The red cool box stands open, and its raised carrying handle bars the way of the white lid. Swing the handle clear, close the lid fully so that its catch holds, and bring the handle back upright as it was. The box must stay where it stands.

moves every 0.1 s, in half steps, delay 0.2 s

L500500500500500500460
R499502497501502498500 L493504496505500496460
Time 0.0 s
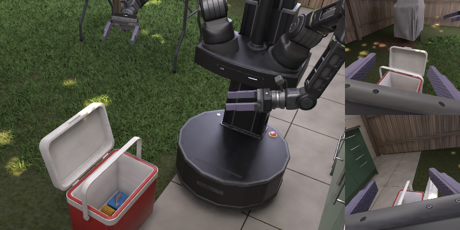C537 R456691630485526405401498515110e536633718 L564698538404522516520522595110e654604540

R495508492503506495500 L480512490513498491460
R490514489504508493500 L466522486520496487500
R487518487507510493500 L454532483526494481460
R485518486508514491500 L447534483527492479466
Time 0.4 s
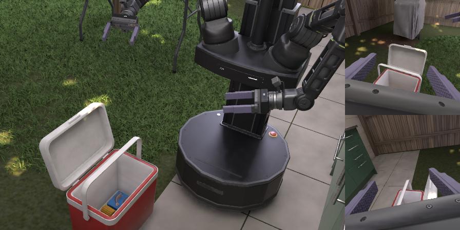C537 R455693628483528406402501519110e535632718 L560701536405526517520512597100e651605539

R487516487506514490500 L446532485528490478500
R488514490505514489500 L443532490527490477500
R488512490505514489500 L438532494527488477500
R488512493506514490500 L432528499527488477500
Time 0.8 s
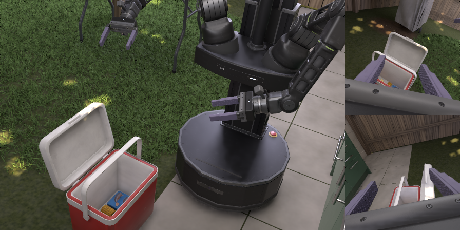C537 R451697625476535409405508529110e533629717 L547709533409538518514488598066e642607537

R490510494506514490500 L429526504524486477500
R490510494505514489500 L424526508524484477500
R492510495504514490500 L420522513524482477500
R490510496505514492500 L418518517523480479500
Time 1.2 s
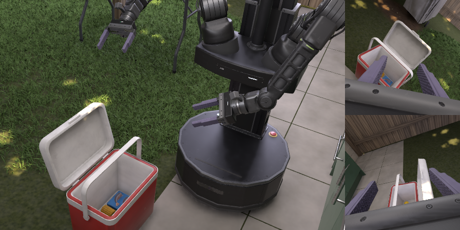C537 R448700624469541414409514539110e532626715 L530715534415550518500467594066e630609536

R491508499506514490500 L416512520522478481500
R493508496505514489500 L414510524522478481500
R494508498505514489500 L415506526519476481500
R494508498506512490500 L416504527518474483500
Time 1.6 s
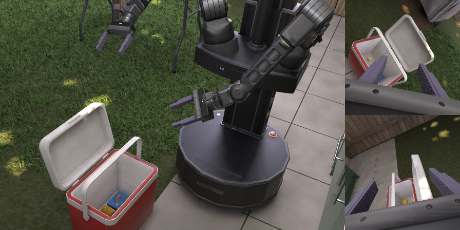C537 R446703623464547419415520549110e531623713 L511719538421560515480452585066e616612538

R495506497506512490500 L417502526520472484500
R497508498506514490500 L420498522520472487500
R496508500506512490500 L422496522519470488500e463544498
R496508500508512491500 L424494518518470490500
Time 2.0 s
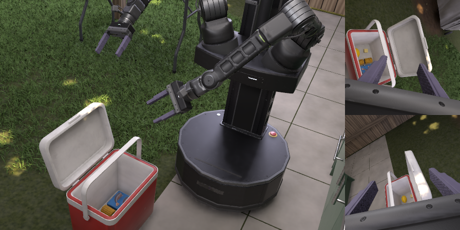C537 R444705622460554426423524559110e529618710 L492720545427568509457444571066e605618541

R496508500509512489500 L426494512518470490500
R497508498509510489500 L429492512517470492500
R497510498513510491500 L433494509516468494500
R497506501509506494500 L451494507512476496500
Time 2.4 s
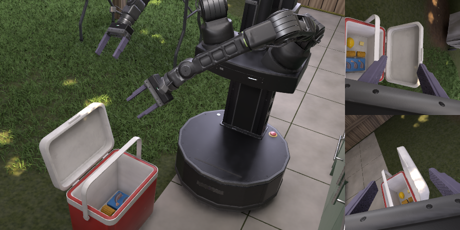C537 R443707622459561432429526566110e526613706 L477720548431572504440440553066e598625542

R502500501504502498500 L480496502
hold
hold
hold
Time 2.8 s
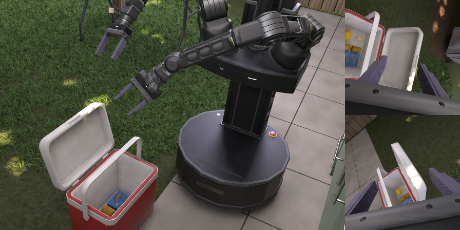C537 R443708622459566437433525570110e524608700 L469719549433574500432438539066e590630547

hold
hold
R502496501 L504496500
hold
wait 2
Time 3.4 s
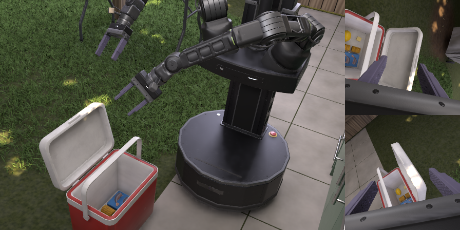C537 R443708622459566437433525570110e524607700 L469719549433574500432438540066e590629547

R504500500 L503500499
R504508500e499512502 L503508499e498512499
R502518501e499522502 L502518501e500524500
R500526500e500530500 L502526501e500532500
R503532499e498536499 L502534501e500538500
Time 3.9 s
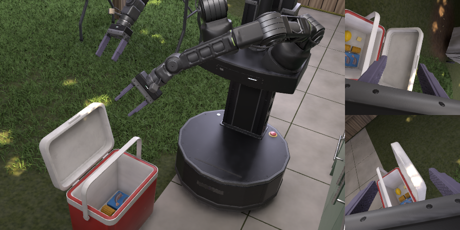C537 R443711622459566437433525570110e524610701 L469722549433574500432438540066e590632547

R503542499e496544502 L503542499e497542501
R502548501e495550504 L503546499e496544502
R502546501e496550502 L502548501e496546502
R502542501e497544501 L502542501e497544501
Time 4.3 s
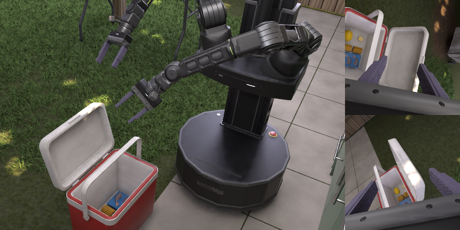C537 R443719622459566437433525570110e523617701 L469730549433574500432438540066e590638547

R502538501e498540499 L500536500e499540502
R502538501e500540500 L500536500e499540502
R503536499e501538498 L502536501e500540500
R503536499e500540500 L502536501e500542500
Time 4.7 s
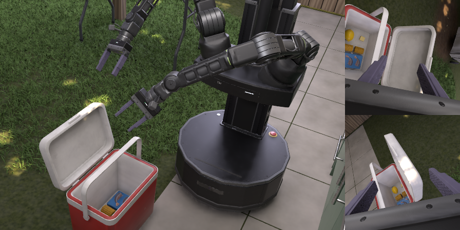C537 R443730622459566437433525570110e523629702 L469741549433574500432438540066e589650547

R502538501e499542502 L502538501e500542500
R502538501e498540499 L502538501e499540502
R502538501e498540499 L502540501e499540502
R502536501e500540500 L502536501e500540500
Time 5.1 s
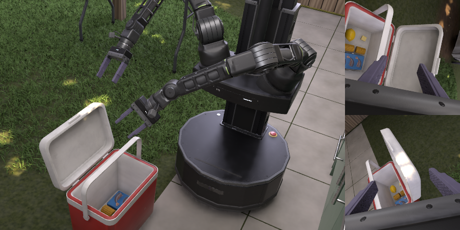C537 R443738622459566437433525570110e523636702 L469749549433574500432438540066e589657547

R502538501e500540500 L502538501e500540500
R503536499e499538497 L503536499e500540500
R503536499e501538498 L502536501e500540500
R502538501e500542500 L500538500e499542502
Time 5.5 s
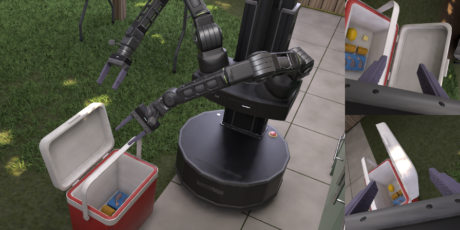C537 R443747622459566437433525570110e523645702 L469758549433574500432438540066e589666547

R502542501e499544502 L502542501e497544501
R502540501e497542501 L502540501e500542500
R502534501e501536498 L502534501e500538500
R502536501e501538498 L501536498e500540500
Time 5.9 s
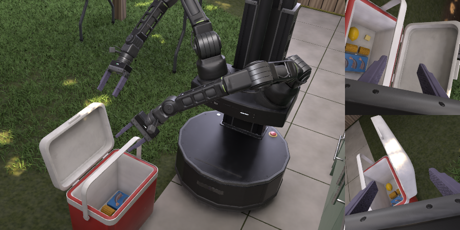C537 R443756622459566437433525570110e523654701 L469767549433574500432438540066e589675547

R503538499e500542500 L503538499e500542500
R501534498e501538498 L502534501e500540500
R500526500e504530493 L502524501e503536499
R502516501e503520495 L502516501e502524501
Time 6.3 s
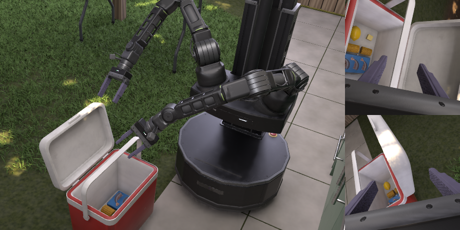C537 R443765622459566437433525570110e523663701 L469776549433574500432438540066e589684547

R502506501 L503508499
hold
hold
L500500500
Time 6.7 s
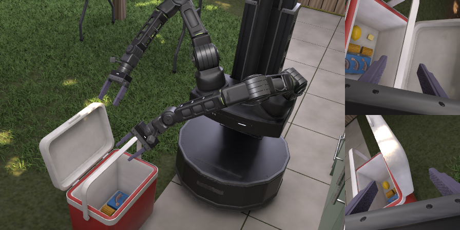C537 R443768622459566437433525570110e524667701 L469779549433574500432438540066e590689547

hold
hold
L492510502
L476526501
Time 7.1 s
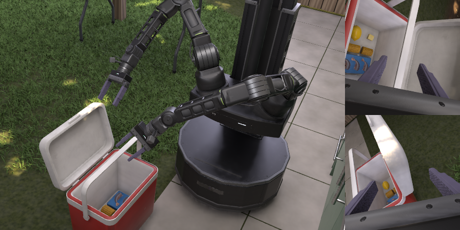C537 R443768622459566437433525570110e524667701 L469779549433574500432438540066e590689547

L464540501
L454546502500500500478
L457544501
L467536500
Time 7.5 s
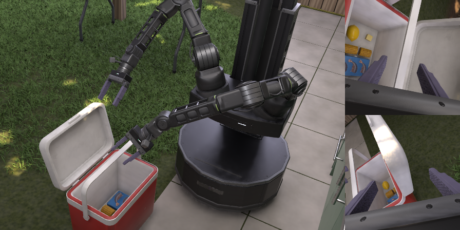C537 R443768622459566437433525570110e524667701 L461787549433574500432439540066e584701549

L479522499
hold
hold
L502498501500500500475
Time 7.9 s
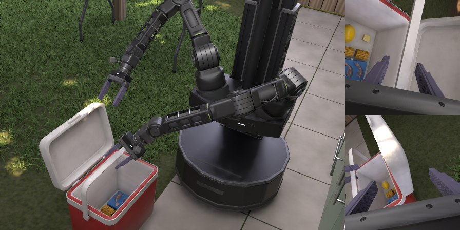C537 R443768622459566437433525570110e524667701 L456793549433574500432439540047e580710552

hold
hold
hold
hold
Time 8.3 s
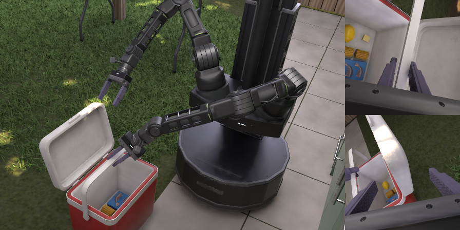C537 R443768622459566437433525570110e524667701 L456793549433574500432439540022e580710552

hold
L522496488502500504500
L545496474503500507500
L565504461504500509500
L574516457505500510500
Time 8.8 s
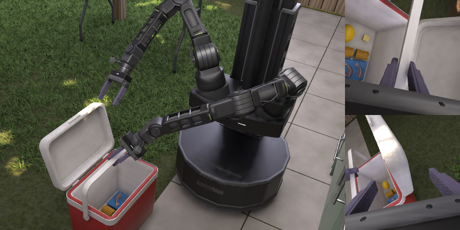C537 R443768622459566437433525570110e524668701 L458793548432574500432438539022e582709551

L578528455508500510500
L574538457507500511500
L571548460507500511500
R499500497 L566558464506500509500e551546457
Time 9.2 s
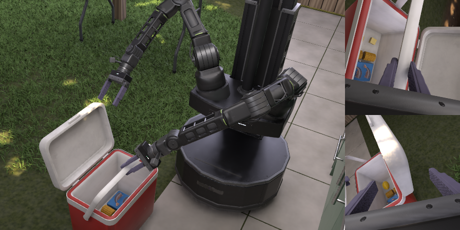C537 R443768622459566437433525570110e524668701 L475798538426567504438430536024e595702538

R492510486e494502501 L559566466505500510500e555568462
R483524475e464530501 L551572471507500511500e542570475
R476536463 L543580477508500510500e520570491
R474542460 L532582483505500510500e504570505
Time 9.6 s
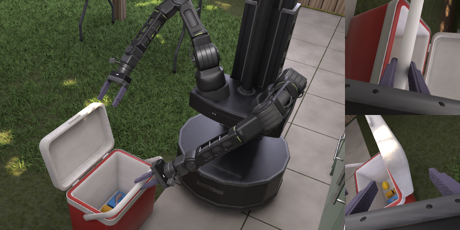C537 R441770620458566437433525570110e520671700 L489812530421560507445423533024e606715530

R479540463 L521582490505500510500
R483528470 L510570495505500508500
R491514485 L503540499502500504500
hold
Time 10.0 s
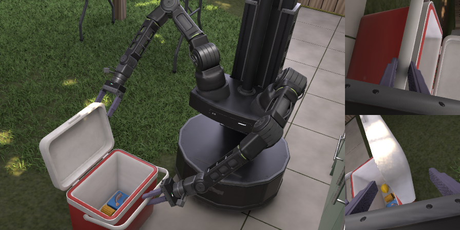C537 R436779611459566437433525570110e509680700 L495830526416553510451418529023e605731533

L499496502
hold
hold
hold
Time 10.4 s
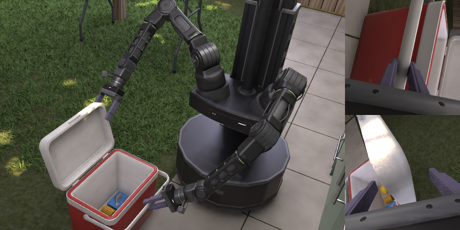C537 R435780610459566437433525570110e509681699 L495833526416553510452417529023e605732534

R500496500
R499496502
hold
hold
hold
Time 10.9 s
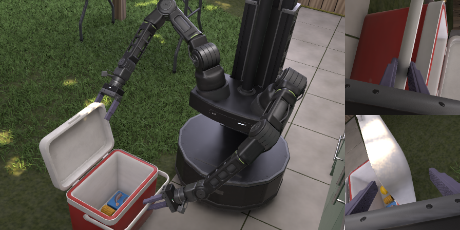C537 R435780610459566437433525570110e509681699 L495833526416553510452417529023e605732534

R515490491504494505500
R526484481505486510500
R527486479509480515500
R523490482512474519500
R523490482513472520500
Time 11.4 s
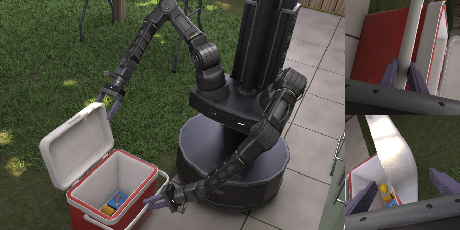C537 R438778608459565436427519566110e510679699 L495833526416553510452417529023e605732534

R521490482510472521500
R525490476510470521500
R528492470512470522500
R530492467512470522500
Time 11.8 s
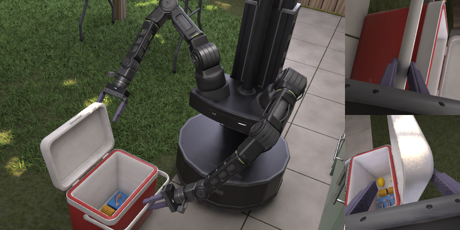C537 R443777604463565434413501550110e510678699 L495833526416553510452417529023e605732534

R532494468510470521500
R532496468510472521500
R533496466510472521500
R534498465510470521500
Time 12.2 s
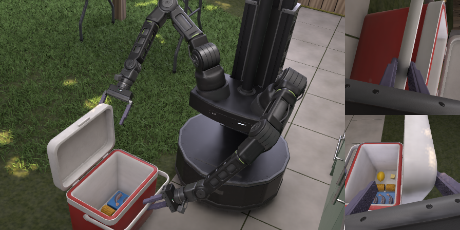C537 R448776598466566433406484531110e509677697 L495833526416553510452417529023e605732534

R537502464509470523500
R541508462508472521500
R544510461508472521500
R551514461508470521500
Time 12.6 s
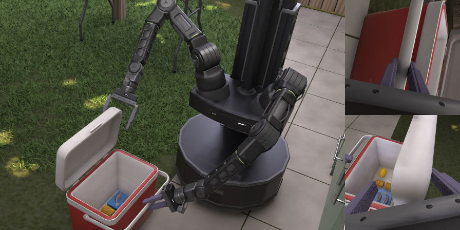C537 R457776589471565430407464505110e505677694 L495833526416553510452417529023e605732534

R554520463509470520500
R556526464509470520500
R556530464506470520500
R557538465506470520500
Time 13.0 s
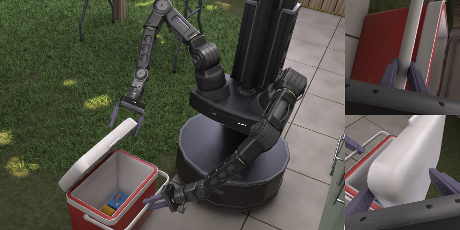C537 R468781580476566428415450482110e500680689 L495833526416553510452417529023e605732534

R558546468506470520500
R557552470504470519500
R553558472504470519500
R546562480504470517500
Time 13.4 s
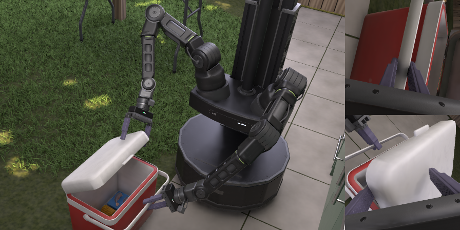C537 R481790573482565426431438462110e491690684 L495833526416553510452417529023e605732534

R538560484505472515500e473550471
R528550489503478514500e480540475
R519536496501484510500e488528485
R513518506e497514498
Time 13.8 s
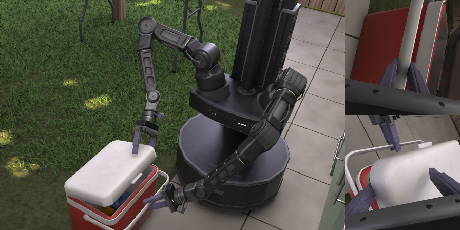C537 R490804568490565425450432447110e485702678 L495833526416553510452417529023e605732534

R510506514e503504507
R511502516e506502513
R510504518e506502516
R514504523e509502520
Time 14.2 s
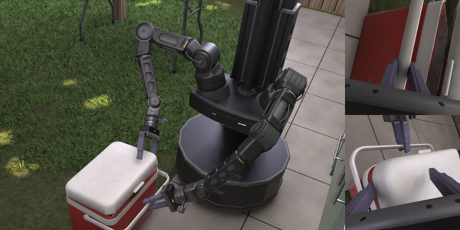C537 R493809569491565425455430445110e485705680 L495833526416553510452417529023e605732534

R516506527e511504524
R513504517e508506517
Re503504507
hold
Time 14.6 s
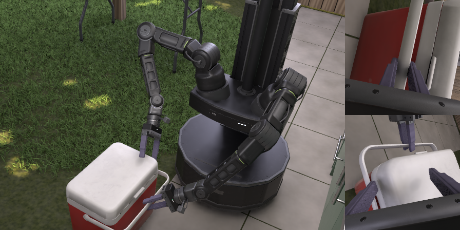C537 R495810574491565425455430445110e487706683 L495833526416553510452417529023e605732534

hold
hold
hold
R504482524
R508466550 L500494500
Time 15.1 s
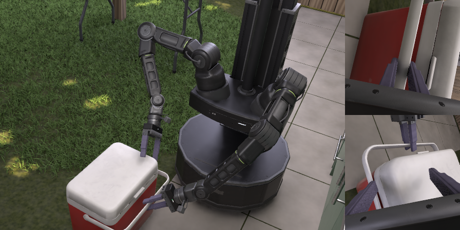C537 R496810574492565425454430445110e488706684 L495833526416553510452417529023e605732534

R502458575 L499474502499500497500
R493456590 L496452502498500496500
R486458597 L489432507495500492500
R480462599 L481420512495500490500
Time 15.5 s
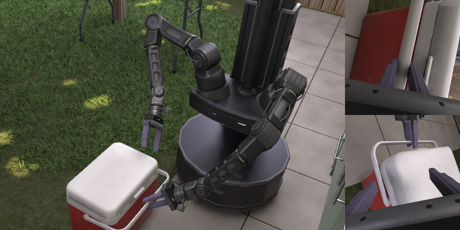C537 R496802590491566425454430445110e502697700 L495828527417554510450418529024e606727532

R475464600 L469416518494500491500
R471466602 L462422523494500491500
R469468601 L454426528494500491500
R467470600 L447432531494500491500
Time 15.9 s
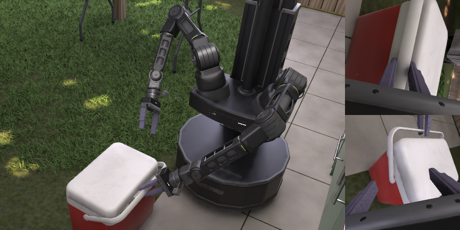C537 R491794612491566425454431444110e531695718 L489811530421561507444424533024e605713531

R468472596 L443440535495498490500
R471476583 L438448539495500490500
R482484550 L435458539494500491500
L432466540494500491503
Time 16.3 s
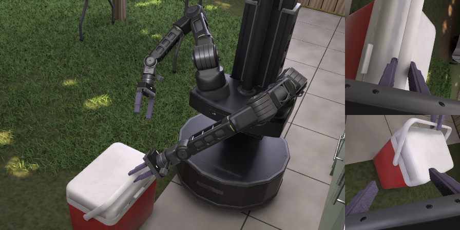C537 R484788633491566425454430444110e549696721 L476798538426568504438431537024e595704538

L429476540495500492500
L436486538495500492500
L449494532495500492500
L462498523
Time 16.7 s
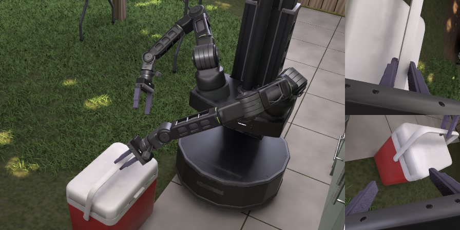C537 R483788635491565425455430445110e550697722 L462793546431572501434436539023e587706545

L481500512498500499500
hold
hold
hold
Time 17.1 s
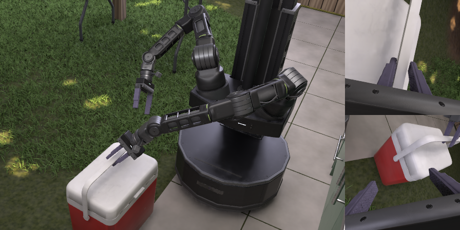C537 R483788635491565425455430445110e550696722 L456793550433575500432439540027e580712553

hold
hold
R500500500 L500498500
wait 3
L500498500500500500506
